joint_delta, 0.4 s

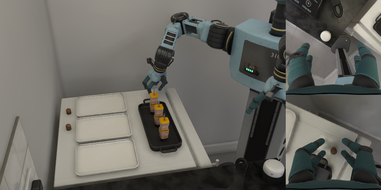R joints 103 112 -116 140 -119 99 41, 260 -447 53, -7 -34 -94, -98 20 0, 41, tips 19 -29 131, 19 29 131, -19 29 131, -19 -29 131. L joints 119 47 -89 109 -64 104 -25, 399 163 284, 0 0 -100, 0 -100 0, 112, tips 19 66 131, 19 -66 131, -19 -66 131, -19 66 131. Torso joints 684. Base. Camera 1164 384 837, -59 -59 -56, -70 71 -1

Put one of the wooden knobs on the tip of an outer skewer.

R475483466490471460530474t500512499i500486498m500486498r500514498 B500500500
